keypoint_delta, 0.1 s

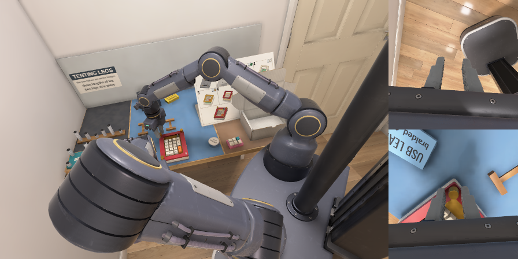R -235 682 661, 0 100 1, 39 -1 92, 24. L -181 615 325, 0 100 0, 90 0 43, 27. Base. Camera 1590, -7 71 70, 100 10 0

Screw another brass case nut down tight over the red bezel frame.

R501500501522500496475500502 L500500500 B500500500
